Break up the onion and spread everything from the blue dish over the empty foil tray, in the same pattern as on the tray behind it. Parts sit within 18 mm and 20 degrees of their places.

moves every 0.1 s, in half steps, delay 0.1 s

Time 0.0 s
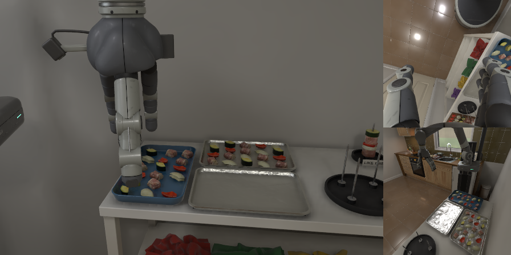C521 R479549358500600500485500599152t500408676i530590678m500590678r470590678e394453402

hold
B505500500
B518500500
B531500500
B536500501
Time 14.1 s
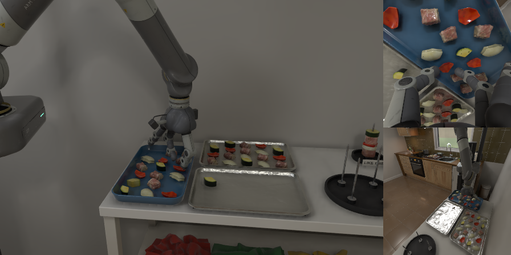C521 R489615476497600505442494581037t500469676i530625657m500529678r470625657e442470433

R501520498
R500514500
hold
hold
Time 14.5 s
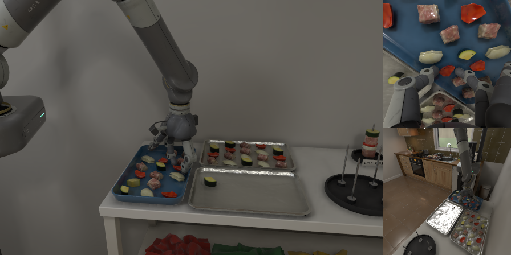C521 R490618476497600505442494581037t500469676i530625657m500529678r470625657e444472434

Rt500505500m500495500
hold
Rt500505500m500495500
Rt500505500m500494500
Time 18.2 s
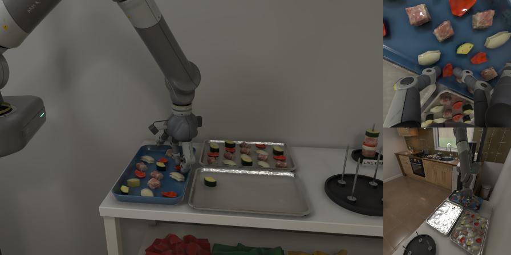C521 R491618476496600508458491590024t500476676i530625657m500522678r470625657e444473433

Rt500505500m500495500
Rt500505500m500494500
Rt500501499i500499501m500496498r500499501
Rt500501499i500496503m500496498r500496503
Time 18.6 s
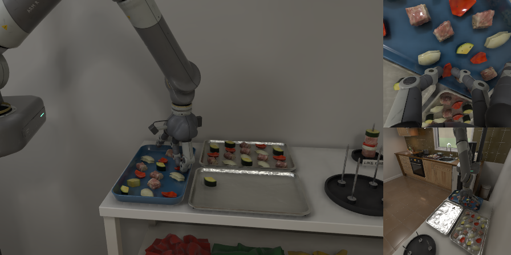C521 R491618476496600508458491590015t500480676i530625657m500518679r470625657e444472433

Rt500503499i500495505m500494498r500495505
Ri500495505m500495499r500495505
Ri500493506r500493506
Ri500495504r500495504
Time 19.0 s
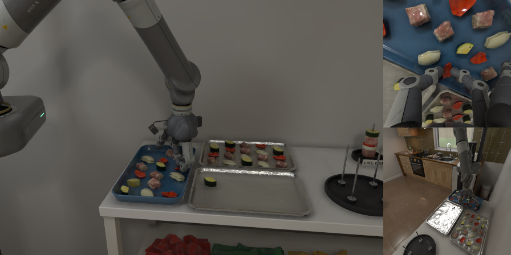C521 R491618476496600508458491590014t500480675i530620661m500517678r470620661e444473433

Ri500498502r500498502
R500498500
R500488500
R500476500
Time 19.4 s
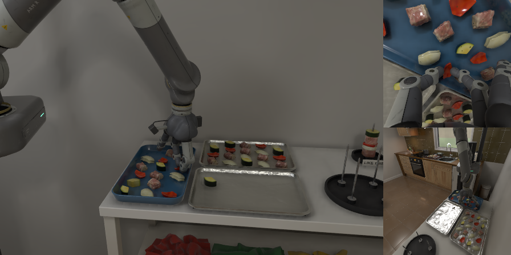C521 R491618476496600508458491590012t500481675i530616664m500516678r470616664e443472433

R500466500
R504462498500502500500
R518468489500510500500
R535480476499522502500
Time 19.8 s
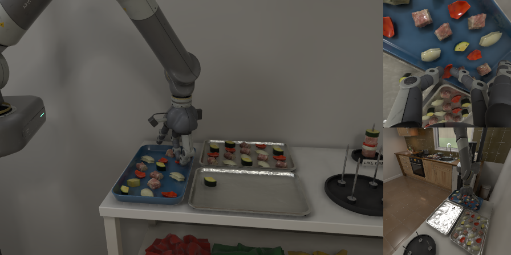C521 R492610476497600508459491591012t500481675i530617664m500516678r470617664e440468432

R558486460499536502500
R574488448500548500500
R581494443498550499500
R580500445498550499500
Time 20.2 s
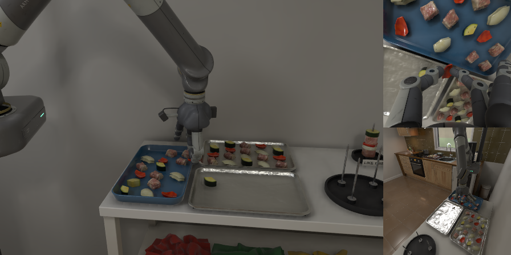C521 R505607466499600508488492599012t500481675i530617664m500516678r470617664e442471429

R582506446498550499500
R574512448498546499500
R552514463498534499500
R531518479498520499500
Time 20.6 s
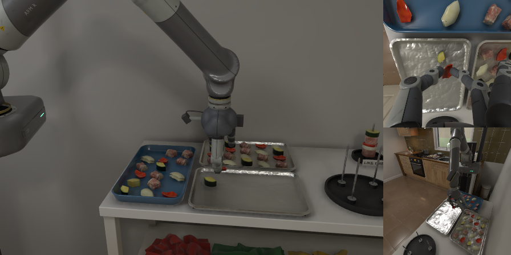C521 R522609454501600507524493597012t500481675i530617664m500516678r470617664e448478429

R513524494
R503528499
R500526500501500498500
R498522499
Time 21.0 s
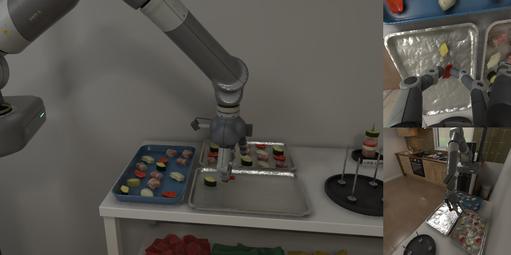C521 R525614453502600507530493595012t500481675i530617664m500516678r470617664e451482429

R497516501
R500510500
hold
hold
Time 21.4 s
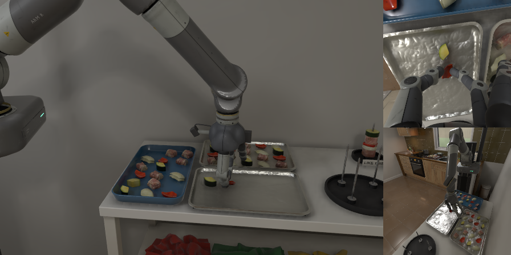C521 R525618453502600507530493595012t500481675i530617664m500516678r470617664e452483429

hold
Ri500499500r500499500
R499498502t500501500m500498499
Rt500499500i500501500m500501500r500501500
Rt500498500i500501500m500502500r500501500
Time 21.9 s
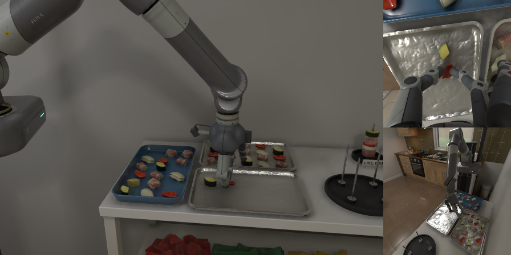C521 R525617453502600507530493595012t500481675i530615664m500517678r470615664e452483429

Rt500497500i500500501m500503500r500500501
Rt500497500i500500501m500503500r500500501
Ri500503497m500503500r500503497
Ri500506495r500506495
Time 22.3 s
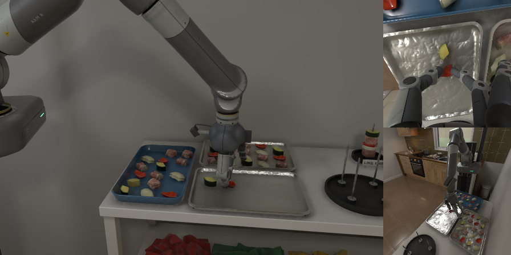C521 R525617453502600507530493595018t500478675i530616665m500520678r470616665e452483429

R500498500i500507494r500507494
R500488500i500505496r500505496
R500476500i500502498r500502498
R500468500i500503497r500503497
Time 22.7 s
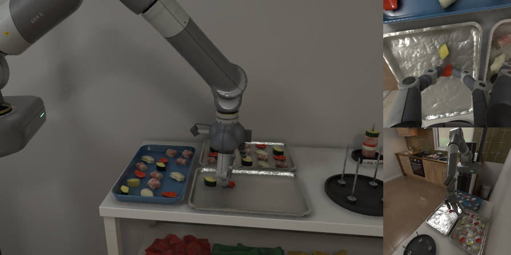C521 R525616453502600507530493595020t500477675i530622659m500521678r470622659e451481429

R496466502500498500500
R487472515499488502500i500503497r500503497
R468480535499474502500i500504496r500504496
R444486565497454501500
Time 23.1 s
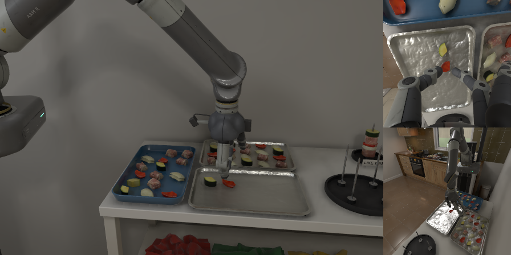C521 R523609455501600507523493597020t500477675i530622660m500521678r470622660e447477429

R426488589498438499500
R415492599498432499500
R416496597497430501500i500503497r500503497
R418502598497430501500
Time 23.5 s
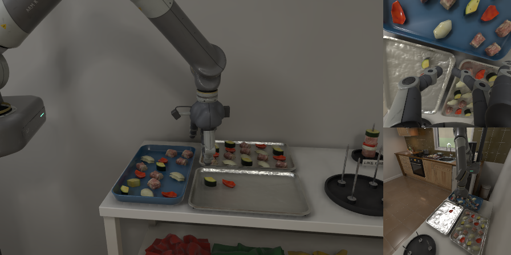C521 R506607474500600505476495597020t500477675i530622660m500521678r470622660e443471436

R418506598497432501500
R415508599500432500500
R418510594500434500500
R439514569500450500500
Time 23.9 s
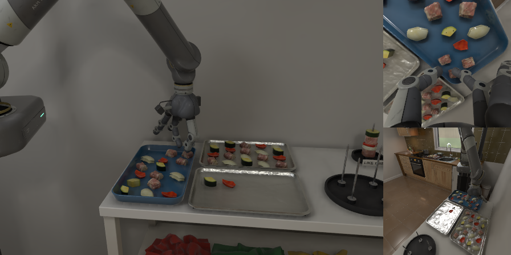C521 R488608496498600503430496571020t500477675i530621660m500521678r470621660e441470445

R464514542500470500500
R485508519500488500500r500503497
Ri500503497
hold
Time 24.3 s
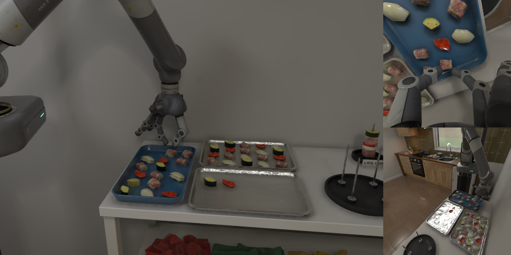C521 R481611505498600502417497556020t500477675i530621660m500521678r470621661e441470449

Rr500503497
R501504498t500495501i500503497m500504500
R501514498500498500500t500490501m500509500
R501526498t500491500r500503497
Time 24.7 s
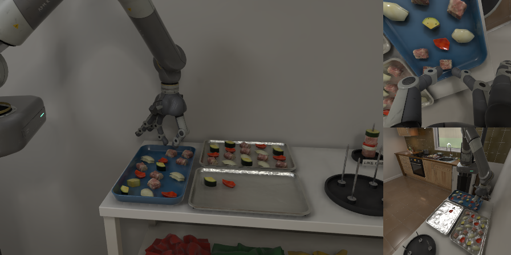C521 R481611504497600502417497556024t500476676i530620661m500523678r470619662e442471449

R500530500502498501500i500503497
R498526499r500503497
R499518497500500500500i500503497r500507494
R500514500i500507494
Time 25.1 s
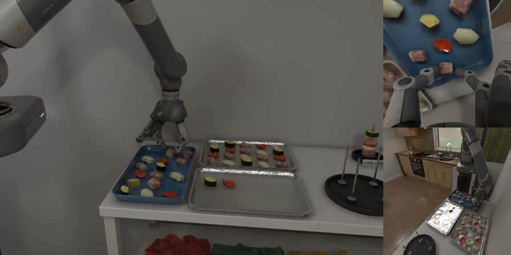C521 R481617504497600502416496555038t500468676i530618663m500530678r470617663e445475449

hold
Rr500503497
Ri500503497
hold
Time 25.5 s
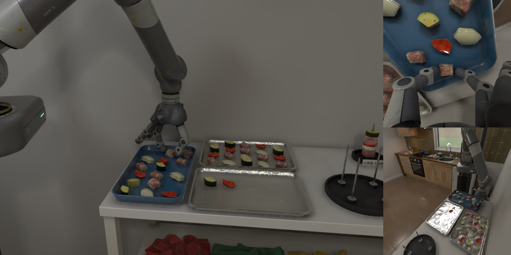C521 R481618504497600502416496555039t500468676i530624657m500530678r470624657e445475450

Rt500504500m500495500
Rm500494500
Rt500504500
Rt500504500m500494499
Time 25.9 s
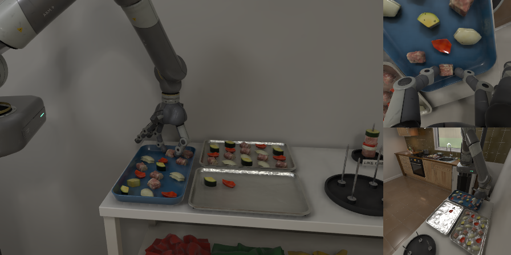C521 R481618504497600502416496555032t500471676i530625657m500526678r470625657e445475450

Rt500499500m500499499
Rt500502499i500497503m500495498r500497502
Ri500493506r500493506
Rt500503499r500493506
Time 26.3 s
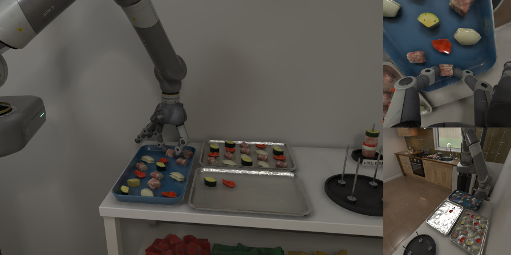C521 R481618504497600502416496555029t500471676i530622659m500524678r470622659e445475450

Ri500495504r500494505
Ri500495504r500493506
Ri500495504r500494504
R498498499
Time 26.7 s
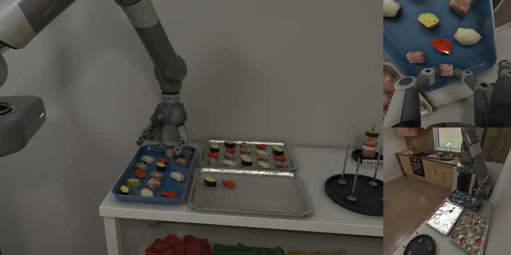C521 R481618504497600502416496555029t500471675i530616664m500524678r470614666e445475450

R498490499r500500499
R501478498r500499501
R501466498
R501462498500502500500
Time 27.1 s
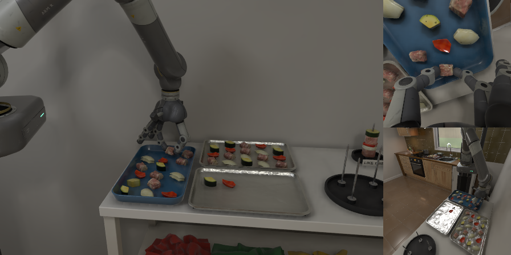C521 R481614504497600502417496555029t500471675i530614666m500524678r470612667e443472448

R513472489500516500500
R528482475499538502500
R549490455499564502500
R566490439500586500500
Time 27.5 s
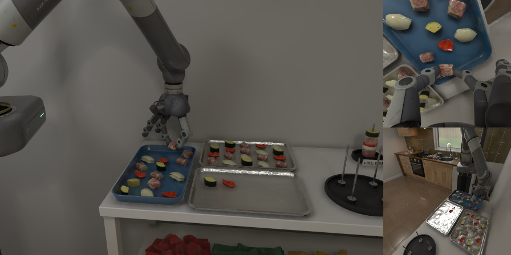C521 R487609499497600503435496576029t500471675i530614666m500524678r470611668e441470446

R574490432500596500500
R574492432500598500500
R574496432500598500500
R572498431498598499500
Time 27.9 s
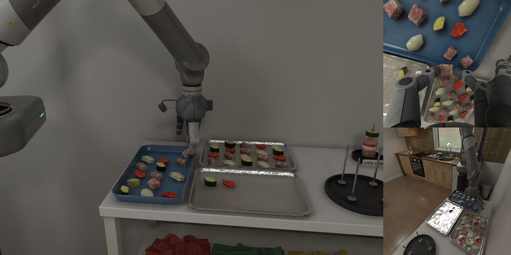C521 R504608483499600504506496600029t500471675i530614666m500524678r470611668e442471444

R572498431498598499500
R573498434500596500500
R573500434500596500500
R574500432498598499500
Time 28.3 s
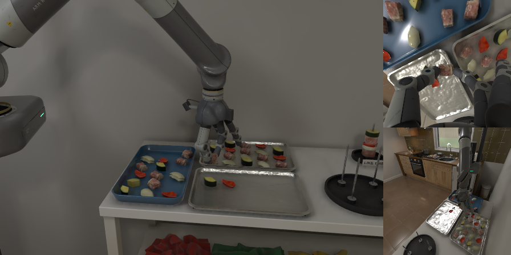C521 R520607468502600503573497569029t500471675i530614666m500524678r470611668e446475444

R574502432498598499500
R575502435499596497500
R573504434499596497500
R574506432498598499500
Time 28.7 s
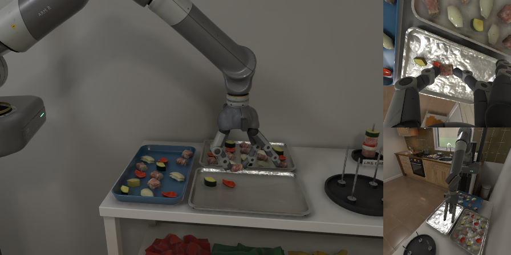C521 R536608453503600500600497500029t500471675i530614666m500524678r470611668e452484446

R576508433500598500500
R571510437499592497500
R553510452499568497500
R532512472499542497500
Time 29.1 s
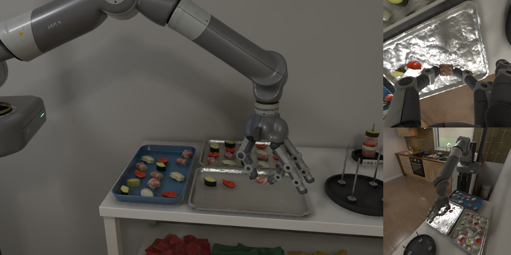C521 R551610439502600498578497438029t500471675i530614666m500524678r470611668e460499446

R514520487498520499500
R504528498
R500528500
R498524499501498498500
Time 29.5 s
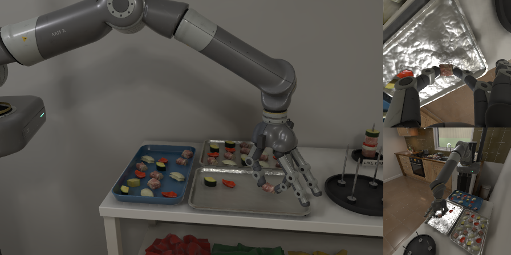C521 R553615438502600497572497431029t500471675i530614666m500524678r470611668e462504446

R498516499
R500510500
hold
hold
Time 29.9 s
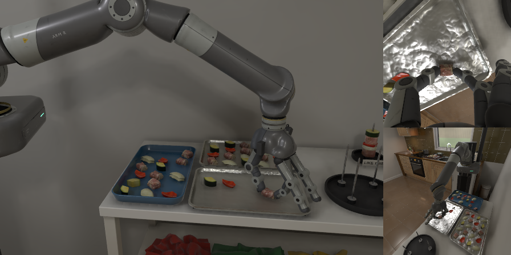C521 R553618438502600498573497431029t500471675i530614666m500524678r470611668e463505446

R498500499
hold
R500500500m500498500r500501499
Rt500501500m500499500r500500499
R500498500t500499500m500501500r500500501
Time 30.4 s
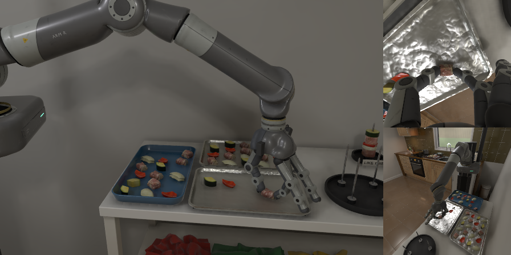C521 R553618438502600498573497431029t500472675i530614666m500524678r470611668e463505445

Rt500497500m500502500
Rt500497500m500503500
Rt500498500i500501499m500503500r500501499
Ri500506495m500503500r500507494
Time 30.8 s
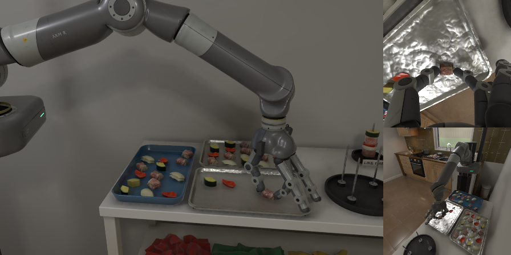C521 R553618438502600498573497431034t500469676i530614666m500526678r470611668e463505445

R500498500i500508493r500511492
R500488500i500509493m500502500r500511492
R500476500i500506495r500507494
R500466500r500503497
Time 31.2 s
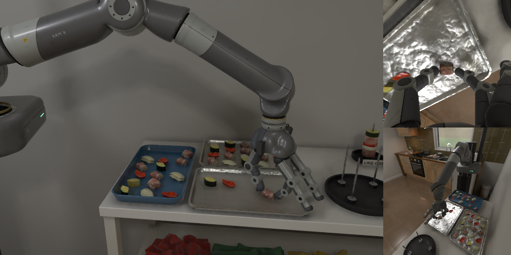C521 R553616438502600498573497431037t500469676i530622659m500529678r470622659e462503446

R496464502500502500500i500501499r500503497
R483472513500510500500i500503497r500503497
R464482530500520500500
R435488552499536502500r500503497
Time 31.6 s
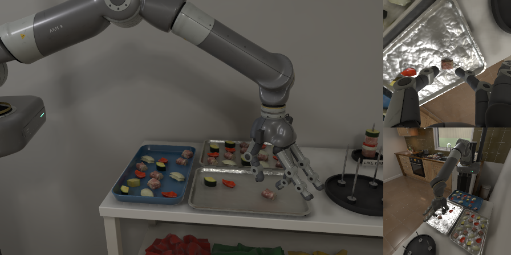C521 R550610440503600498569497427038t500469676i530622659m500530678r470620661e459496448

R412488572499550502500r500503497
R404490578500554500500i500504496r500503497
R403494580500554500500
R401498579499554502500r500503497
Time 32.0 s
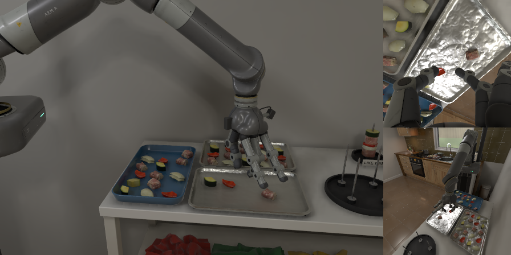C521 R531607456502600497538497407038t500469676i530622659m500530678r470618663e447481463

R403500580499554502500r500503497
R404502578499554502500
R404504578501554503500r500505496
R404510578501554503500r500506495
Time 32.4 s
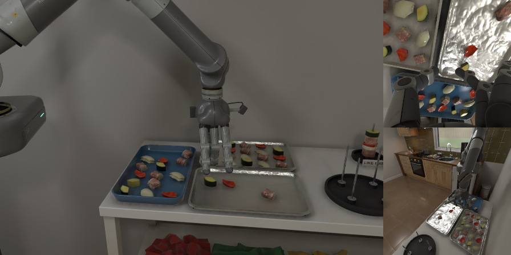C521 R510608473500600497496497400038t500469676i530622659m500530678r470615665e433473477

R409512574499552502500
R431512555499538502500r500505496
R458512533500524500500r500505496
R483510513r500505496
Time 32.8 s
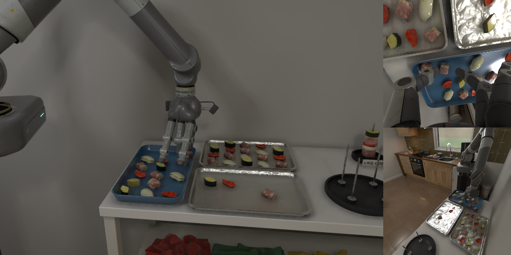C521 R492610487499600497463497407038t500469676i530622659m500530678r470620661e423471486

Rr500503497
R500500500501500503500
hold
hold
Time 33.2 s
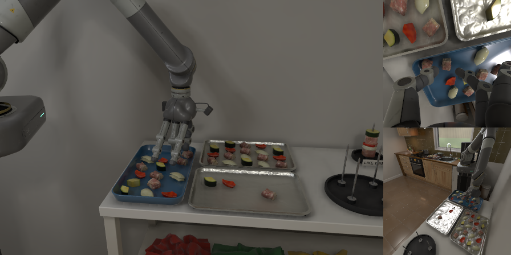C521 R491611489498600497460497408038t500469676i530622659m500530678r470624658e423471486

R499510497t500503500i500503498m500496500
R499522495500502500500t500502500i500502498m500496499r500499501
R500528496t500502500i500502498m500497500r500501500
R501526498t500502500i500501499m500497499r500499500
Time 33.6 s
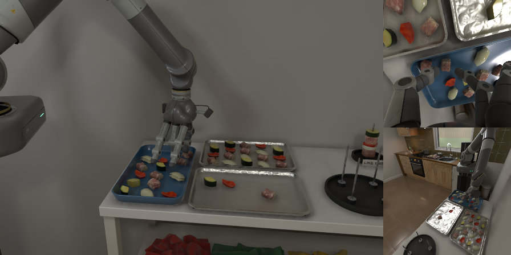C521 R491614488498600497460496409033t500470676i530624658m500527678r470624657e425473487

R499518497t500505499i500496503m500493498r500496503
R498510496t500501500i500501500m500499500r500499500
R496508495t500503499i500498502m500495499r500502498
R496508495t500499501i500503498m500503502r500507494
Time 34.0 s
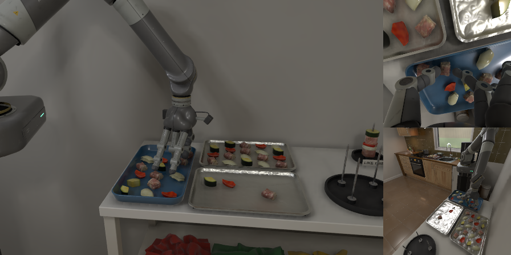C521 R491618487498600497460497409026t500473675i530622659m500523677r470618663e426475487

R499504497m500503501
Rr500505496
Rr500503497
hold
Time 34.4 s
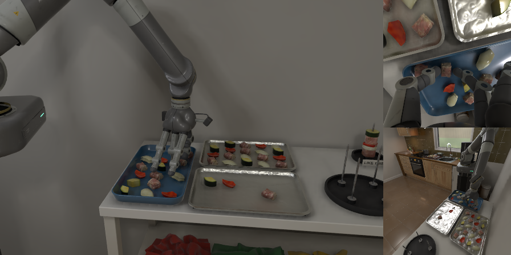C521 R491619487498600497460497409030t500472676i530625657m500525678r470623658e427475487

R500500500t500505500m500496500
hold
Rt500506500m500495500
Rt500505500m500495500
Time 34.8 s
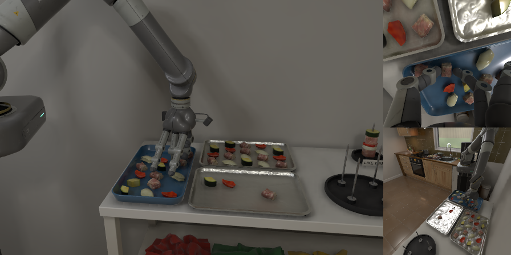C521 R491619487498600497460497409024t500476676i530625657m500522678r470624657e427475487

Rt500501500m500499500
Rt500503499i500498501m500496499r500497502
Ri500496504m500496498r500493506
Rt500504498i500494505m500494498r500493506
Rt500504499i500492506r500494505
